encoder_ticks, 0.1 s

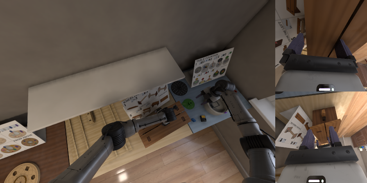R joints 16 48 -17 73 -109 91 65, 439 -477 281, -13 36 -93, -93 -37 -2, 45. L joints 36 -15 -85 59 27 -81 11, 357 -190 201, 12 5 -99, -91 -38 -13, 94. Torso joints 723. Base. Head -5 66. Camera 219 -5 1009, 41 -4 -91, -9 -100 0
2233,2594,1854,2883,809,3083,2791,45,2452,1873,1083,2718,2355,1124,2173,94,723,0,0,2048,1992,2798

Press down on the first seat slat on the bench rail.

2233,2594,1854,2883,809,3083,2791,45,2456,1880,1085,2745,2354,1105,2180,94,723,0,0,2048,1992,2798
